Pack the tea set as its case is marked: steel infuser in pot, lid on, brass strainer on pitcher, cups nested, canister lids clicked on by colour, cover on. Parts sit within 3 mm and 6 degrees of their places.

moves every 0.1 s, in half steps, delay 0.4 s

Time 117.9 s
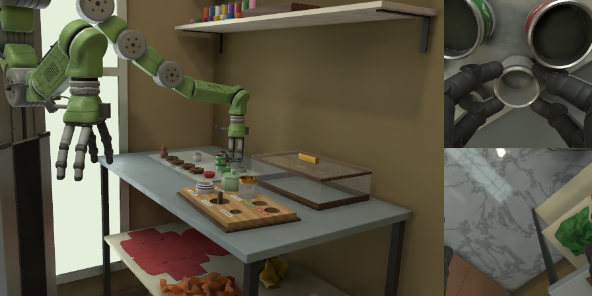C511 R431553470500600500515500599126t518426647i518574647m482574647r482426647e379516520 L518592679500600500512500599024t519519647i518479647m482480647r482520646e450508647

L498484499
L498464499
L498438496
L492420486
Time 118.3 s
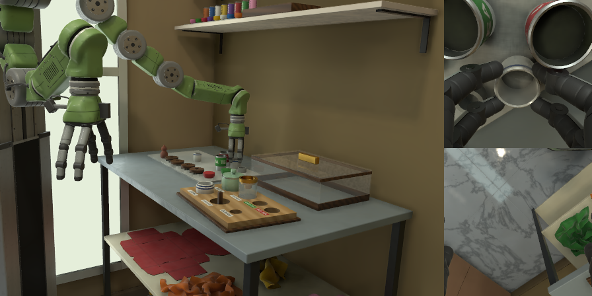C511 R431553470500600500515500599126t518426647i518574647m482574647r482426647e379516520 L518592678500600500512500599025t519519647i518479647m482480646r482520646e450508647

L486422458t499491496i500512496m500511496r500489496
L476438429i500513496m500512496r500488496
L470462411t499490496i500514495m500513495
L469480401r500488496
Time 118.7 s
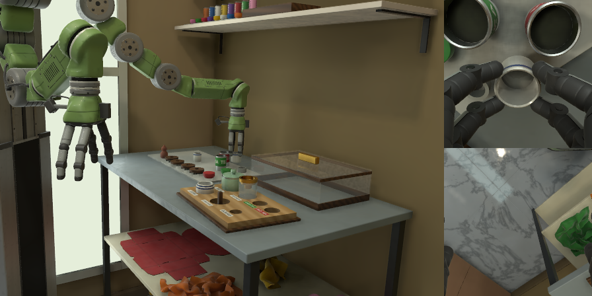C511 R431553470500600500515500599126t518426647i518574647m482574647r482426647e379516520 L518583678500600500512500599025t519519647i518479647m482480646r482520646e448510646

L467494397
L468502399
L468504399
L468504399
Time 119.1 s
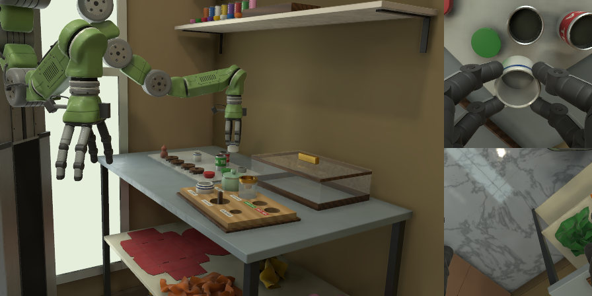C511 R431553470500600500515500599126t518426647i518574647m482574647r482426647e379516520 L513572663501600500512500599024t519519646i518479646m482480646r482520646e441516638

L467504400
L467502400
L467502400t500492498i501512497m501510497r501490497
L469504401500500500500t500491497i501513496m501512496r501488496
